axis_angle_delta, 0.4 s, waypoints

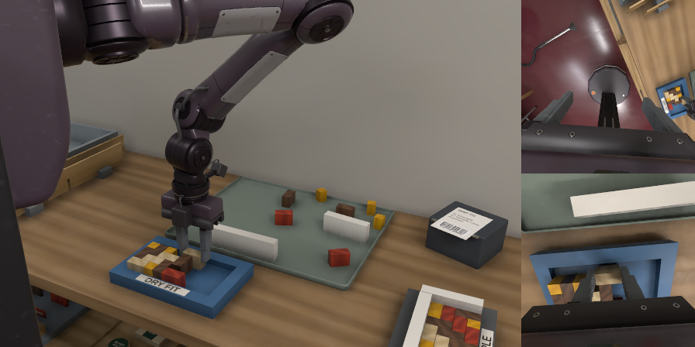R 219 -390 903, 0 0 -100, -85 -52 0, 39. L 374 41 1256, 0 0 -100, 0 -100 0, 110. Base. Camera -606 -36 1470, 78 -48 -41, -52 -86 1

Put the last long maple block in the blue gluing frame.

right position: -0.6 1.3 0.0; rotation: 0.30 -0.94 -0.18 0.1; gripper: 3.5
left position: -0.1 0.1 0.0; rotation: -0.65 -0.76 0.02 0.1
base: 0.0 0.0 0.0
